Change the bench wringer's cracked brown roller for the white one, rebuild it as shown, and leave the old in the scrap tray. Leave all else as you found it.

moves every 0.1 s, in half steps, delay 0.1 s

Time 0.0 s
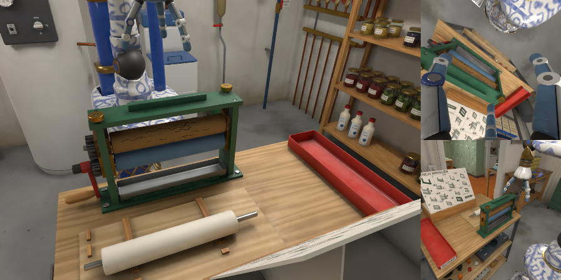C532 R472542428500600500586500551142t500418647i571541647m429541647e431497497

hold
R500496500
R500484500e500484500
R500468500e500466500
R500456500e500456500
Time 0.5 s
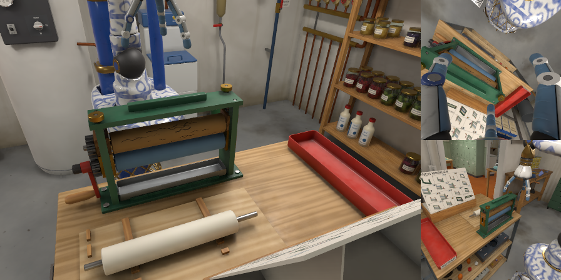C532 R472540428500600500586500551142t500418647i571541647m429541647e431496496

R500448500e501456498
R500446500e501458498
R500454500e501458498
R498460499e500458500
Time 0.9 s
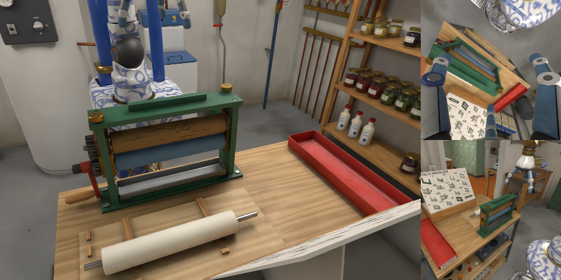C532 R472529428500600500586500551142t500418647i571541647m429541647e431486496

R500460500e500458500
R500460500e500458500
R500458500e500458500
R500458500e500458500
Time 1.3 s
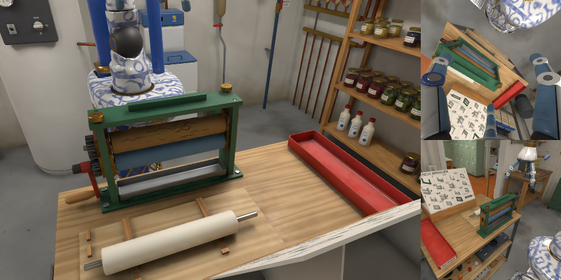C532 R472519428500600500586500551142t500418647i571541647m429541647e431475496

R500468500e499458502
R500482500e499470504
hold
hold
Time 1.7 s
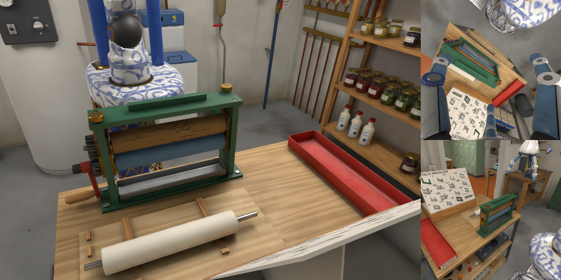C532 R472514428500600500586500551142t500418647i571541647m429541647e431469497

hold
hold
hold
B503500498
B510500493
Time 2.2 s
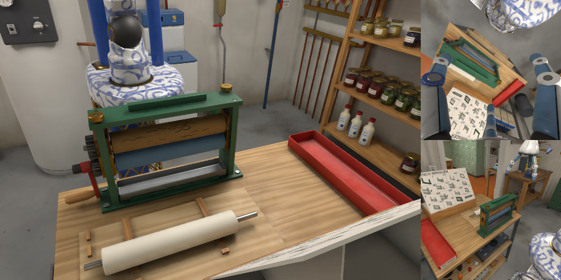C532 R472514428500600500586500551142t500418647i571541647m429541647e431469497

B520499486
B529499480
B534499476
B536498474
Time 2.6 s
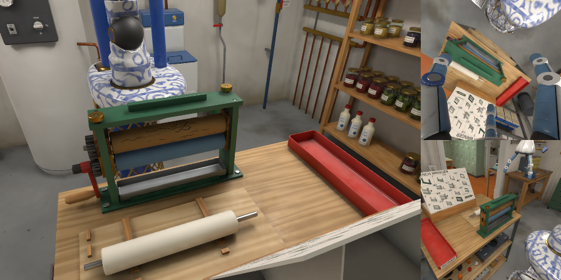C532 R472514417500600500588500547142t500418647i571541647m429541647e436469486

B535498475
B530499478
B523500484
B513500492
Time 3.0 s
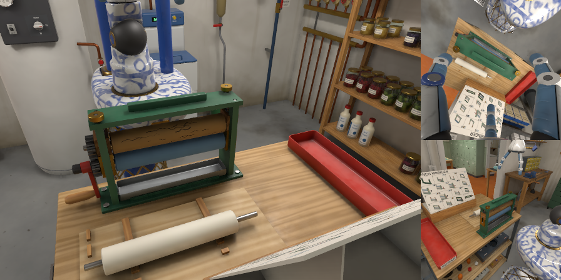C532 R472514401500600500591500541142t500418647i571541647m429541647e440469473

hold
R497498503
hold
hold
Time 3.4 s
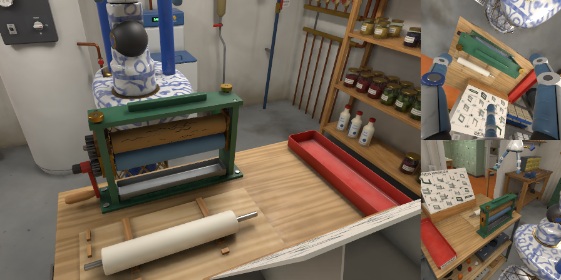C532 R471514399500600500592500540142t500418647i571541647m429541647e440469472

hold
hold
hold
hold
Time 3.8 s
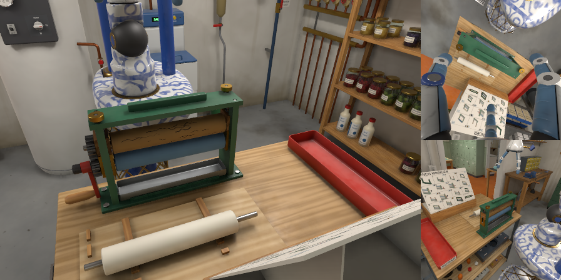C532 R472514399500600500592500540142t500418647i571541647m429541647e440469472

hold
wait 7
R498500500500504500500
R495506497500522500500t500506500i495497500m505497500
R492514492500544500500t500512500i490494500m510494500
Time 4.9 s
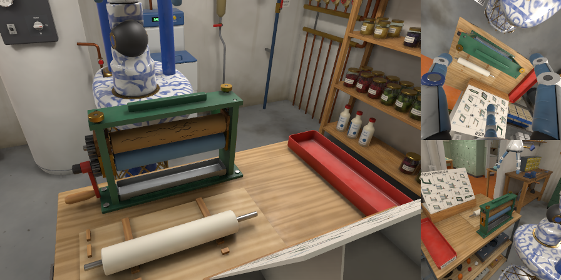C532 R471514399500600500593500537142t500418647i571541647m429541647e440469472

R487520486500566500500t500511500i490494500m510494500
R483526485500582500500t500509499i491495499m509495499
R482528483500590500500t500506500i491495500m509495500
R483526484500590500500t500505500i490495500m510495500
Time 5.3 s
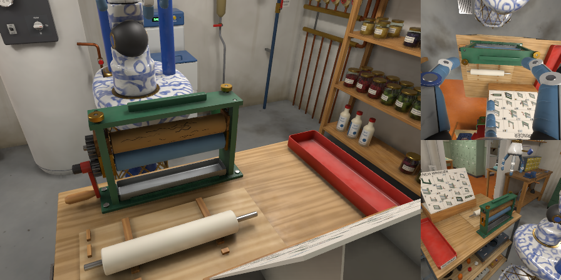C532 R468520395500600500597500476115t500434647i556532647m444532647e440469471

R483526484500590500500t500506500i490494500m510494500
R483526484500590500500t500507500i490494500m510494500
R481528485500590500500t500508500i490494500m510494500
R482528483500590500500t500508500i490494498m510494498
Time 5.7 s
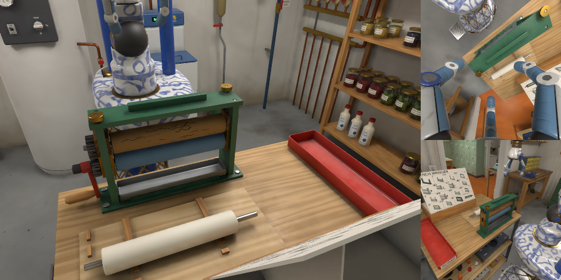C532 R465525392500600500567500425094t500440647i546526647m454526647e441469470

R483526484500590500500t500508500i490494494m510494494
R483526484498590501500t500508500i490494490m510494490
R481526485498590501500t500508500i490494488m510494488
R481526485500590500500t500511495i496498494m504498494
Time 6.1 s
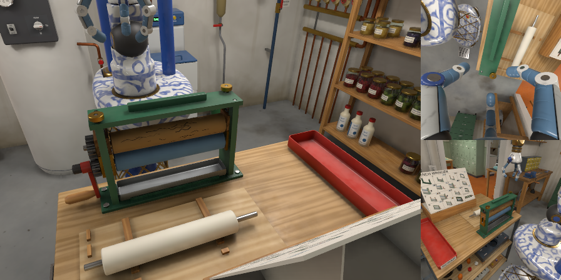C532 R460532388500600500496500400062t500452647i530517637m470517637e442469467

R483528484500590500500t500512491i497498496m503498496
R483528484500590500500t500512488i498499498
R482526483498590500500t500509494i497498498m503498498
R481526485498590500500t500507500i491495495m509495495
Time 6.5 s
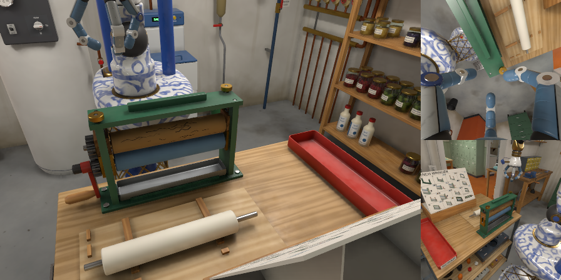C532 R457538384500600500433500425047t500467635i527515633m473515633e442469464

R482528483500590502500t500498501i500501500m501500500
R483528484500590502500t500500497i501501501m499501501
R483526484498590500500t500499497i504502502m496503502
R481526485498590500500t500501498i502501501
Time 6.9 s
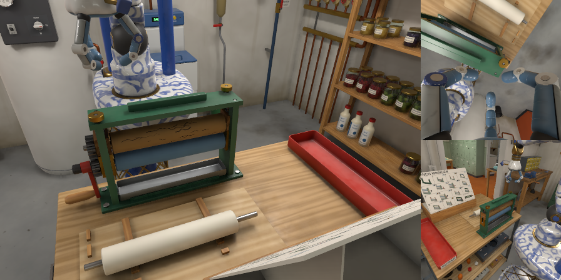C532 R453544381500600500403500476044t500468635i525515632m475515632e443470462

R481526485500588500500t500501498
R483528484500590500500m499500500
R483528484500590502500
R483526485500590502500
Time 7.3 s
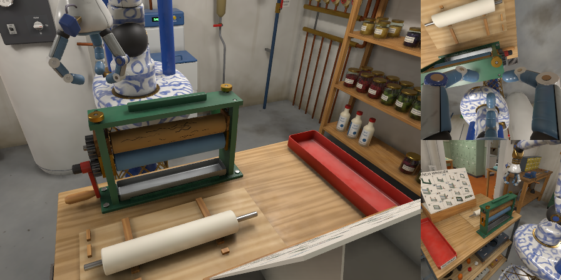C532 R449550378500600501410500543045t500469633i526515633m473516633e445471458

R486528488498590500500
R492530492498584500500
R497532497500558502500
R500530498500528502500
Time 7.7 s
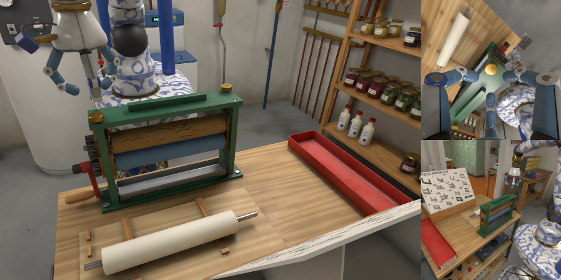C532 R447556375500600500453500588045t500469632i527515633m473515633e446472454

R500518500
hold
hold
hold
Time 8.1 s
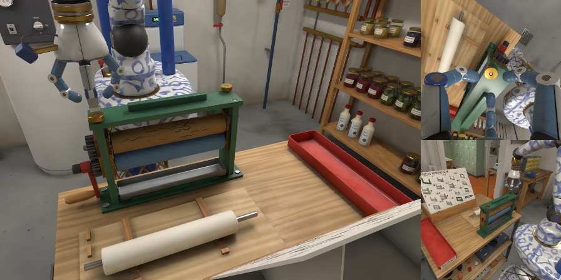C532 R447560375500600500459500591045t500469632i527515633m473515633e447472453

hold
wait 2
R500510500
R500524500
R500536498
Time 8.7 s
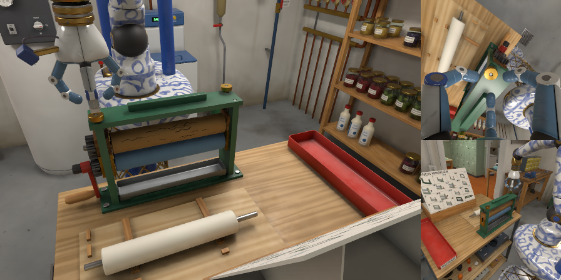C532 R447561375500600500459500591045t500469632i527515633m473515633e447472453

R499540498
R498532500
R500520502
R500508500
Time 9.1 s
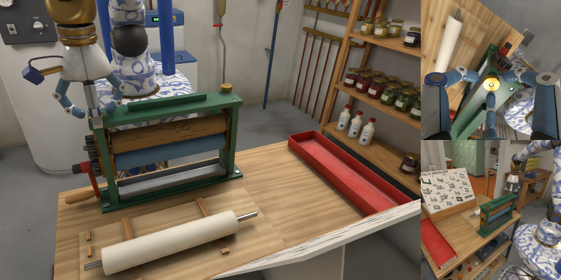C532 R447569375500600500459500591045t500469632i527515633m473515633e448473450

R500502498
R500500500
hold
Rt500501500i497498500m502499500
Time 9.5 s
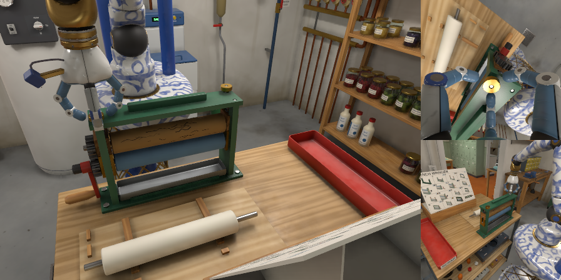C532 R447569375500600500459500591045t500469632i527515633m473515633e448473449

Rt500503500i496497500m504498500
Ri496497500m504498500
Rt500504500i495498500m504498500
Rt500505500i495498500m504498500
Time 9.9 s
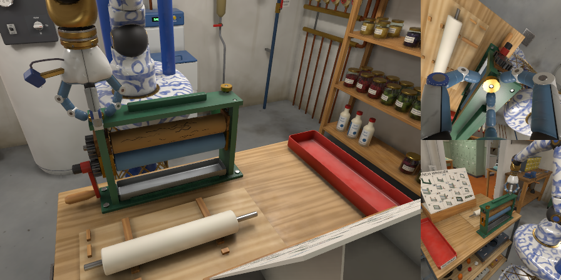C532 R447569375500600500459500591037t500473632i522512633m477513633e448473449

Ri495498500m504497500
Rt500503500i496497500m504497500
Rt500503500i500500499m504497500
Rt500503500i501500499m505498500
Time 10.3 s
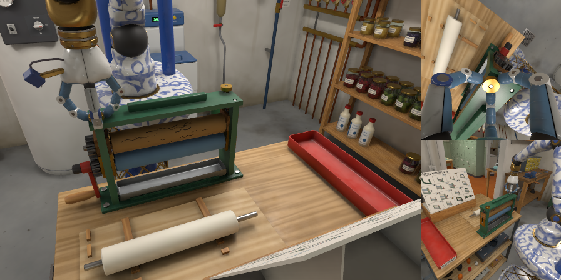C532 R447569375500600500459500591028t500477632i519511633m481511633e448473449

Rt500504500m500501499
Rt500501499i495497498m504498498
Rt500505496i488493493m510494493
Rt500510493i482490488m517490488
Rt500508495i486493491m513492491
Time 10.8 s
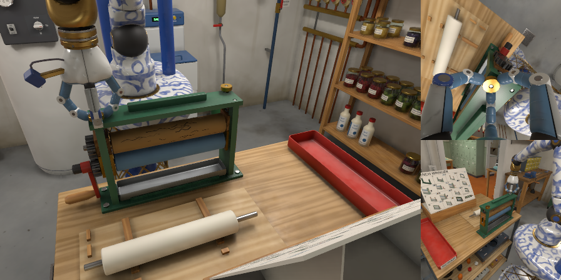C532 R447570375500600500459500591025t500479632i518510632m483510632e448473450

Rt500507496i487494492m512493492
Rt500508495i486493491m513493491
Rt500509495i484491490m515492490
Rt500510494i483490488m517491488
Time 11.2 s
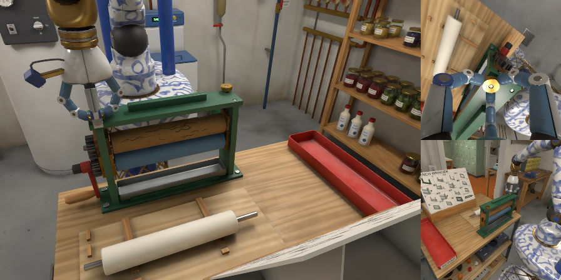C532 R447570375500600500459500591024t500480631i518510632m483509632e448473450

hold
Ri483491488
hold
hold
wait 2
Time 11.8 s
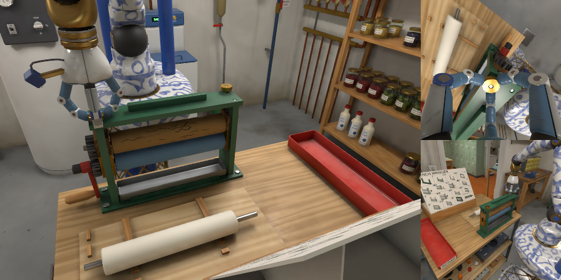C532 R447570375500600500459500591023t500480631i518510632m483509632e448473450

R500498498500488498500
R500498498500470498500
R500498498500448500500
R500498498500428500500
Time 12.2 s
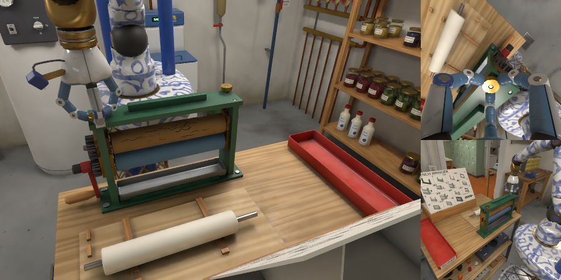C532 R447570375500600500440500580023t500480631i516511632m482509632e448473449

R502498499500412500500
R502498499500400500500
R502498499500394500500
R502498499500394500500
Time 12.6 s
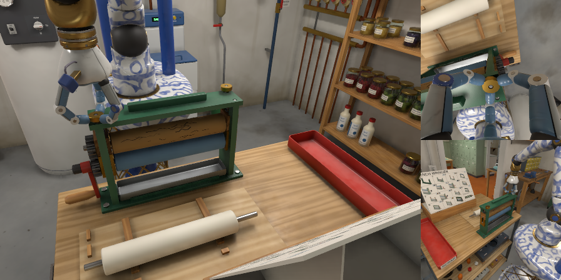C532 R447570375500600500405500531023t500480631i516511632m482508632e447473449

R502498500500394500500
R502498500500394500500
R502498500500394500500
R502498500500396498500t500510494i485489489m519493488
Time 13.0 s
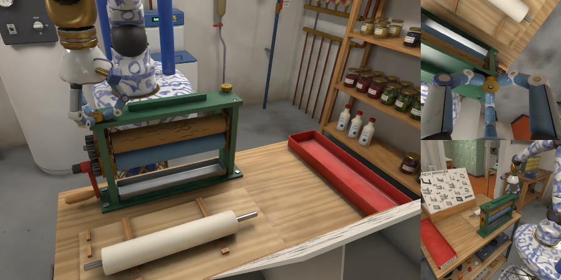C532 R447570375500600500411500454023t500480631i516511632m482508632e445473450

R502498500502396500500
R502498500502394500500
R502498500500394500500
R502498500500396500500
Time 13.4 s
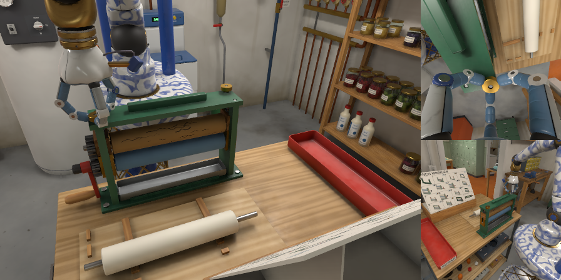C532 R447570375500600500471500404023t500480631i516510632m483509632e443473449

R502498500500396500500
R500498500500396500500
R500498500500396500500
R502498500502396500500
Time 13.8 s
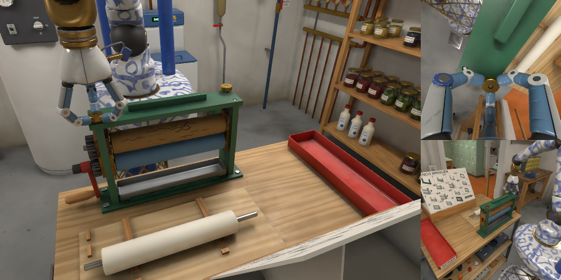C532 R447569375500600499555499417023t500480631i517510632m483509632e442473449

R500498500502396500500
R500498500500394500500
R500498500500394500500
R500498500500396500500
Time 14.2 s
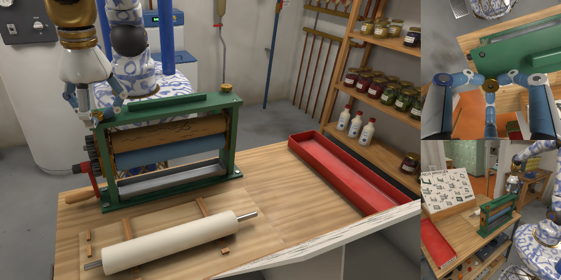C532 R447569375500600500596500472023t500480631i517510632m483509632e440473449

R500498500500396500500
R500498500500396500500
R500498500500396500500
R500498500500396500500
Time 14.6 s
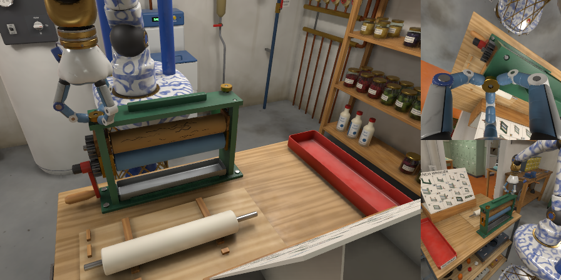C532 R447569375500600500588500548023t500480631i517510632m483509632e439473449

R500498500500396500500
R500498500500398500500
R500498498500414500500
R500498498500436500500
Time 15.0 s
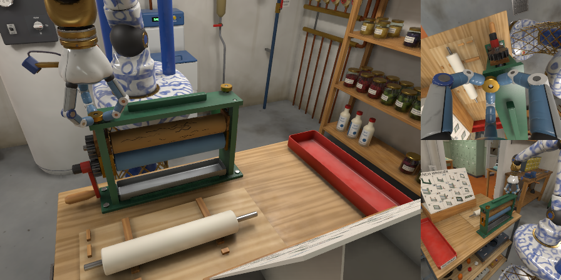C532 R447569375500600500524500597023t500480631i517510632m483509632e437473449

R500498498500466500500
hold
hold
Rt500508496i488492492m514495492
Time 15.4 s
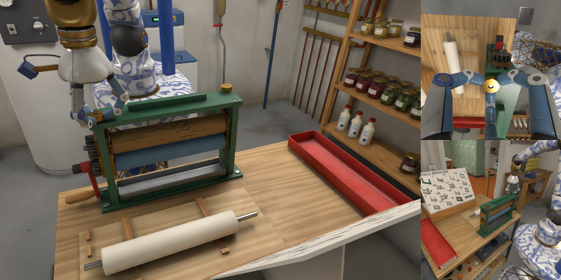C532 R447569375500600500509500600023t500480631i517510632m483509632e437473449

R500498498500506500500t500503499i495497498m505498498
R500498498500524500500t500499500i499500500m500499500
R500500500500548500500t500499500i501500500m499500500
R500500500500574500500t500498499i501501499m499500499
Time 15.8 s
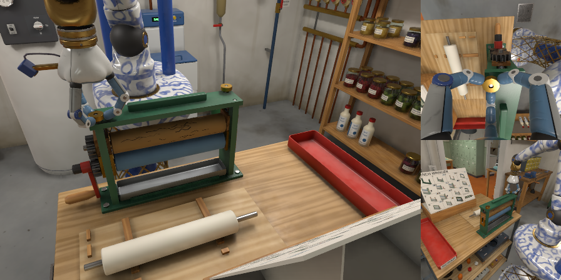C532 R447569375500600500526500596027t500478632i519511633m482510633e437473449

R500500500500594500500t500498499i501501499m499501499
R500500500500602500500t500496499i502502499m497501499
R500500500500604500500t500497500
R500500500500604500500t500499500i502501500m497502500
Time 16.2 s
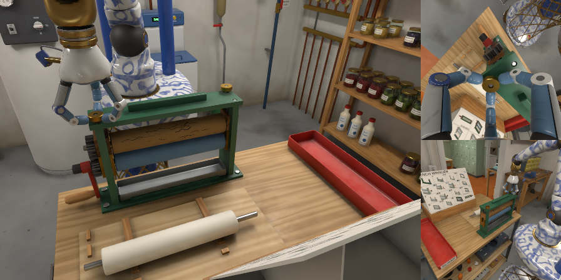C532 R447569375500600500585500553033t500475631i521512632m479511632e439473449

R500500500500604500500t500500501
R500498500500604500500t500500501
R500498500500604500500
R500500500500604500500
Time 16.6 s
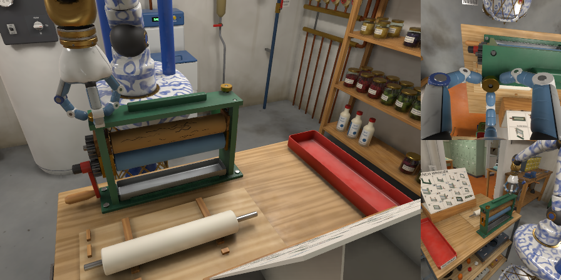C532 R447569375500600500599500487035t500474632i522513632m478513632e440473449

R500500500502604500500m500500501
R500500500502604500500
R500500500500604500500
R500500500498604500500
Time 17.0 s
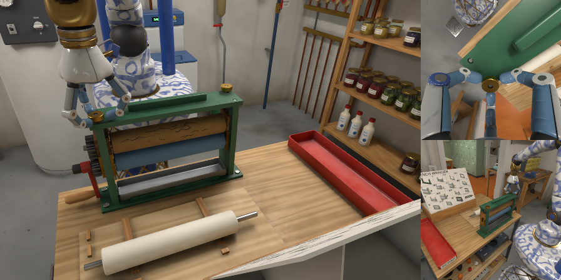C532 R447569375500600500552500415035t500474632i522513632m477513633e442473449

R500498500500604500500
R500498500500604500500
R500500500500604500500
R500500500500604500500
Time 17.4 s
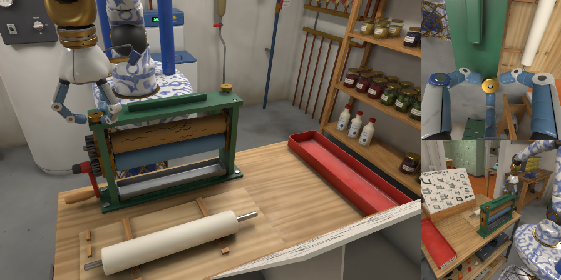C532 R447569375500600500486500401035t500474632i522513632m478513633e443473449

R500500500500604500500
R500500500500604500500
R500500500500604500500
R500500500500604500500
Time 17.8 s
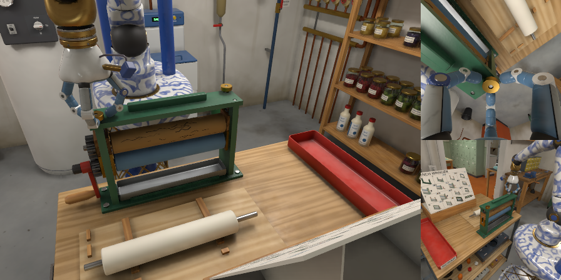C532 R447569375500600500414500449035t500474632i522513632m478513633e445473449

R500500500500604502500
R500500500500604502500
R500498500500604500500
R500498500500604500500
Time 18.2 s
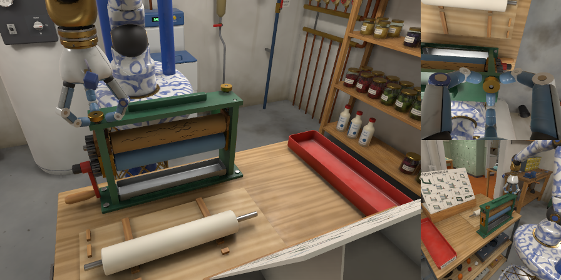C532 R447569375500600500401500515035t500474632i522513632m478513633e446473449

R500500500500602500500
R500500500500584500500
R500500500500562500500
R500500500500536500500
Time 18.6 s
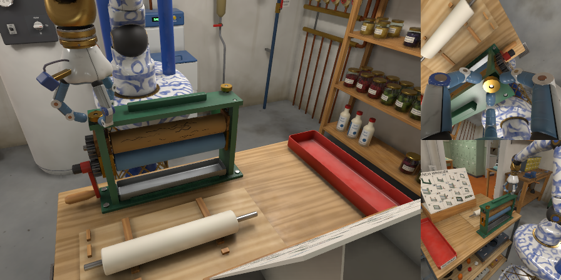C532 R447569375500600500437500577035t500474632i522513632m478513633e448473449

hold
hold
hold
Rt500505501i496498501m505497500
R500498500500496500500
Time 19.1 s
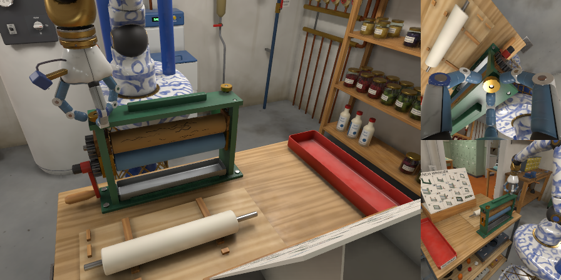C532 R447569375500600500441500581035t500475632i522513632m478513633e448473449

R500498500500488500500t500504500i496498500m505497499
R500500500500474500500t500504500i500500499m501500500
R500500500500452500500t500501499i496498498m504498498
R500500500500430500500t500505496i490493493m511495493
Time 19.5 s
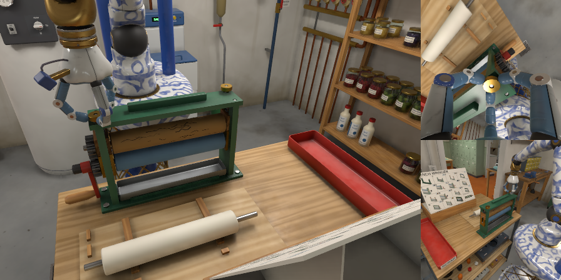C532 R447569375500600500430500571027t500480633i520512633m481510633e448473449

R500500500500412500500t500509493i484490489m517492488
R500498500500402500500t500511493i483489488m518491487
R500498500500396500500
R500498500500396500500t500510494
